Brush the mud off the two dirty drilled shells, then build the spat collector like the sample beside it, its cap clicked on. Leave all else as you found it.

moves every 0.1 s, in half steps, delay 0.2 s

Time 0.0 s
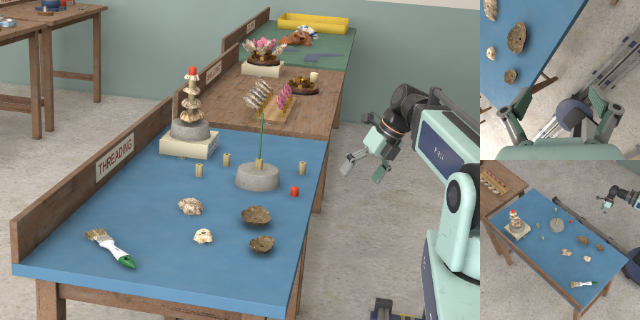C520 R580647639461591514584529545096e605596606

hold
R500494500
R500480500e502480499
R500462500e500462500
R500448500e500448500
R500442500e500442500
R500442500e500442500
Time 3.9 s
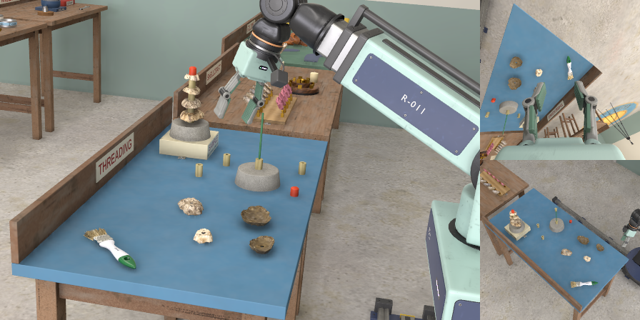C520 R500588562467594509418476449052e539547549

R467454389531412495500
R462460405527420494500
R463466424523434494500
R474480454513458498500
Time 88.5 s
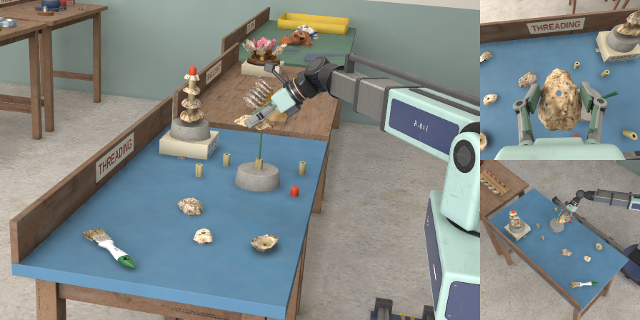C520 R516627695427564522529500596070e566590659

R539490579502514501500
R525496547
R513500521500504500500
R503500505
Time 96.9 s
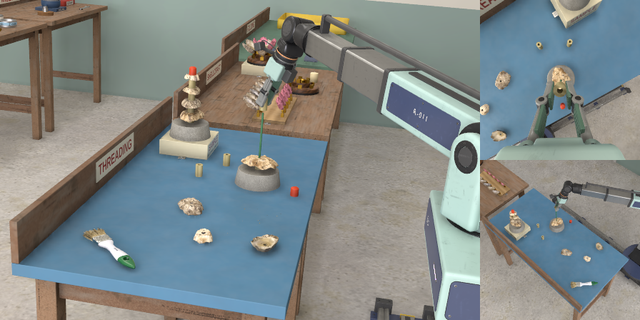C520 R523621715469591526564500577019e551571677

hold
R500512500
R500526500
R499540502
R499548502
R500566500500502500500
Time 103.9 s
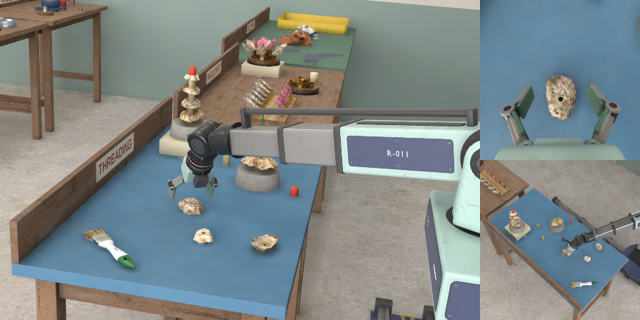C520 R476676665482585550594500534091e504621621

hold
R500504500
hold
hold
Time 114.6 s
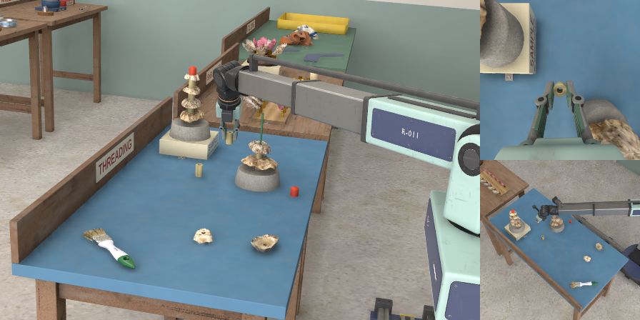C520 R501655747506590543599500485020e509605702

R542390444500498500500
R552408426500496500500
R560424414
R563438402
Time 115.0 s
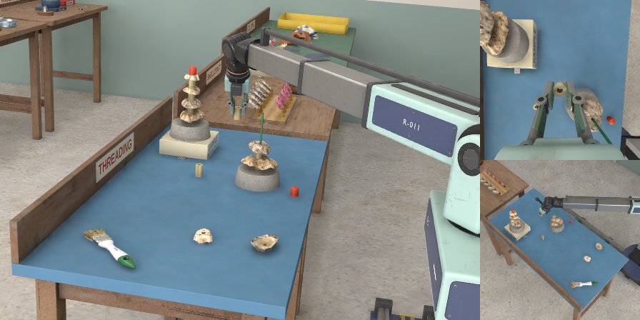C520 R507634740506590543599500487020e515585695

R564448400500498500500
R559462409
R548476425
R530488455
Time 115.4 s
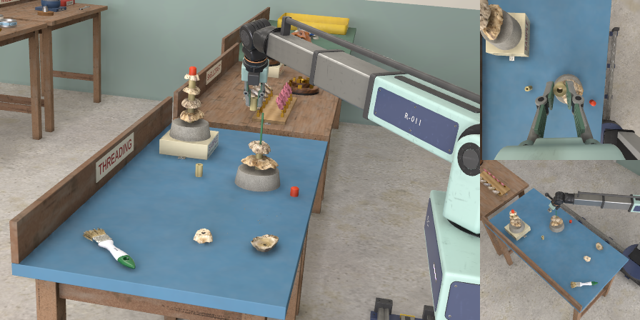C520 R518623723505590543599500489020e526574679

hold
hold
hold
hold
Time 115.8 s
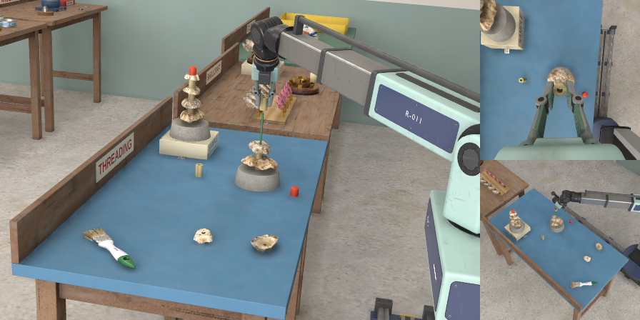C520 R523621715505590543599500489020e532572669

R499514498
R499526498
R499540498
R500548500
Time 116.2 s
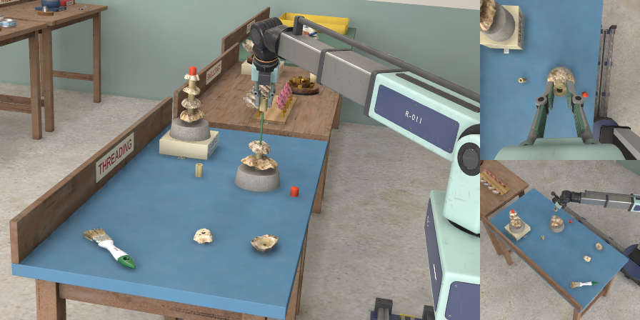C520 R523622715505590543599500489020e532572669

R500566500
R500584500
R500588500
R500582500
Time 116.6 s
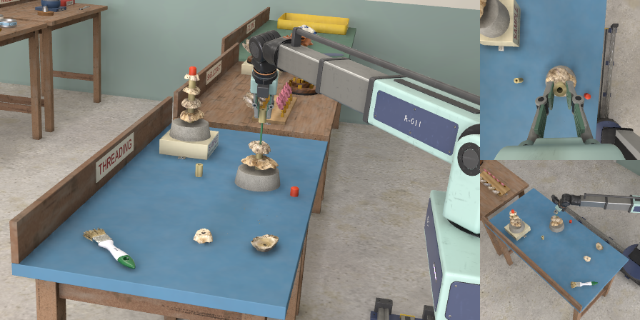C520 R523634715505590543599500489020e532583669

R500562500
R500546500
R500526500
hold
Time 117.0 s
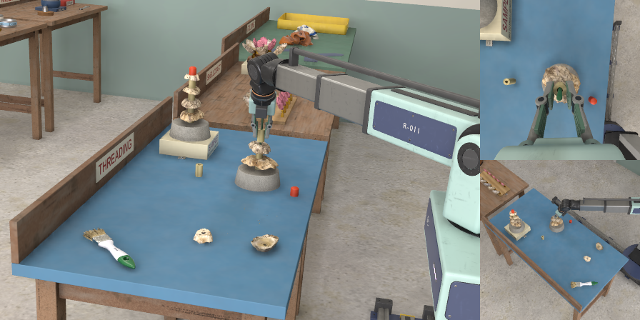C520 R523645715505590543599500489020e532592669

hold
R500506500500500500525
hold
hold
hold
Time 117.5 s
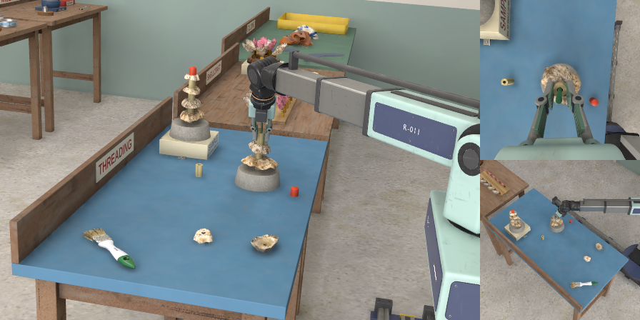C520 R523647715505590544599500489020e532595668

hold
hold
hold
hold
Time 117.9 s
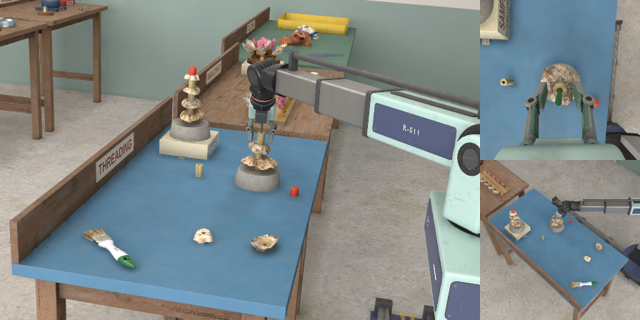C520 R523648715505590544599500489045e532595668

R498476466496502501538
R497460428491504503500
R499472393481508507500
R501502379474514509500
R502528377469516512500
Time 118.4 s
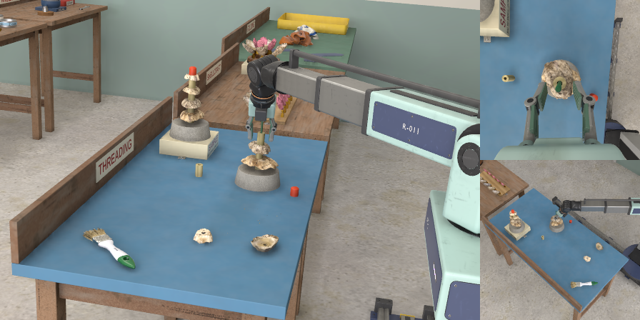C520 R522644710504591541599501488053e532592665

R501538375467518511500
R503538375467518513500
R503538375467518513500
R503538375467516513500
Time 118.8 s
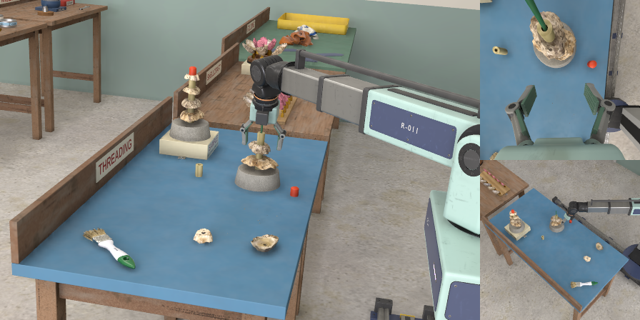C520 R523647688502597526598504479083e535591652

R503540373467516513500
R503538375467516513500
R503538375467518513500
R503538375467518511500
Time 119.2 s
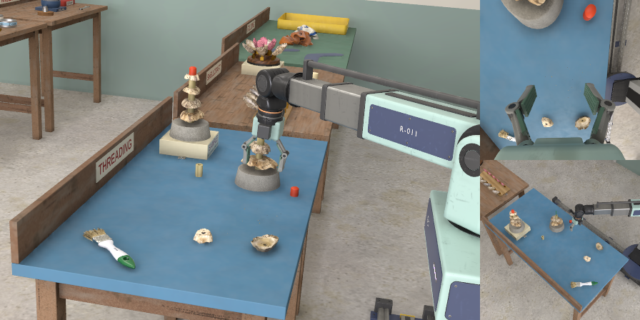C520 R523653666495600506594506468083e539595641

R503538375467516511500
R503536375467516513500
R503536375467516513500
R502536377467518513500
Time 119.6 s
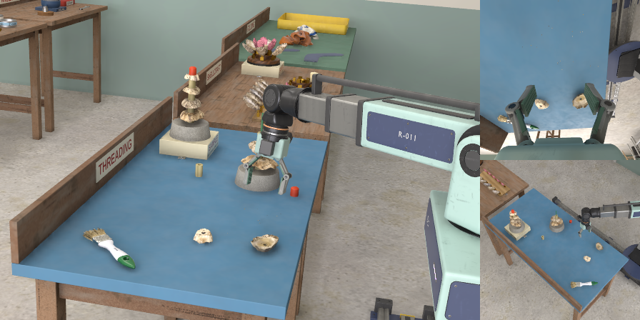C520 R523660644488599488590506456083e544602630

R503534382467516511500
R502530396472514510500
R502524417477512508500
R501514450
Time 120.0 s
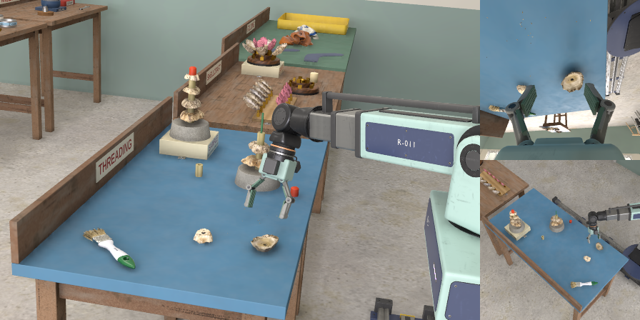C520 R524668619477592468584502446083e551611616

R501506477493502502500
R499502496498500501500
hold
hold
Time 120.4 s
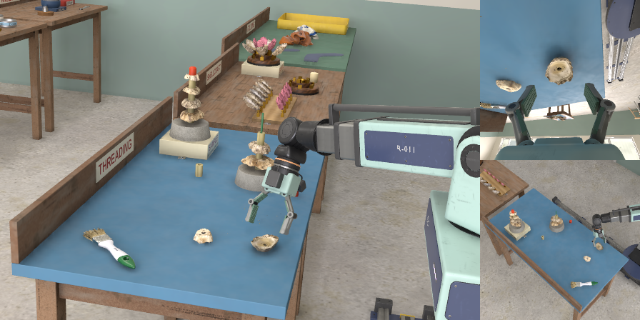C520 R524670611473589462582500442083e553614612

hold
hold
R498510499491498508500
R498522499481496513500
R498532501475496520500
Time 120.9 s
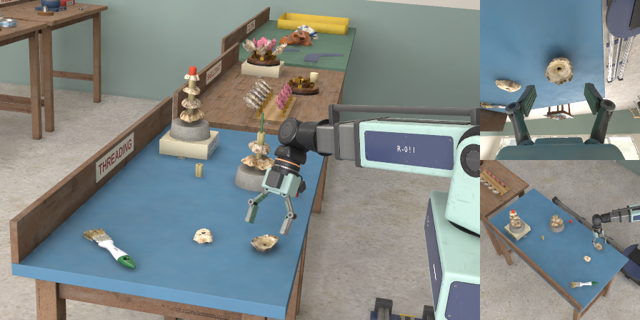C520 R524670611473588462581500442083e553614613

R498536501473498521500
R498536499471498520500
R499534498473498519500
R498524499481500513500
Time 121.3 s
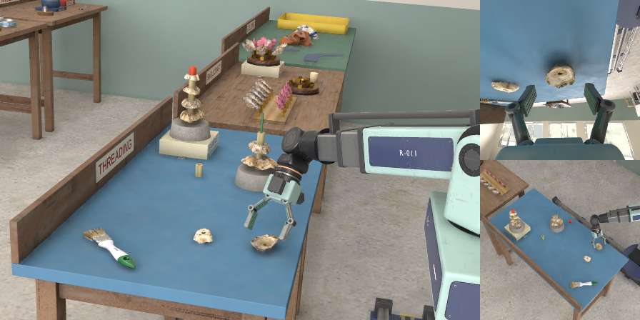C520 R523675611465580451583501444083e556622619

hold
hold
hold
R500500500500500500460
